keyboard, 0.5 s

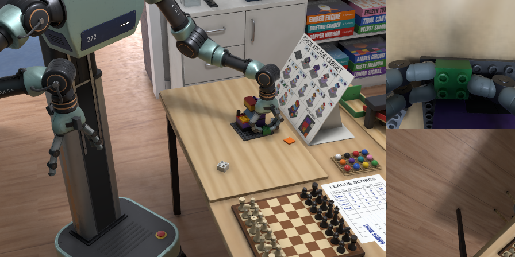R -337 782 1101, 0 100 0, 64 0 77, 126, tips 0 -75 146, 12 74 147, -12 74 147. L 238 1082 1656, 0 100 -1, -94 -1 -34, 26, tips 0 23 129, 12 -20 130, -12 -20 130. Base. Camera 1107, -2 54 84, 100 3 0

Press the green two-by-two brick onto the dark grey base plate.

L> d2 r18 w4 q2 z12 thumb 0 15 4 index 0 -14 2 middle 0 -13 2
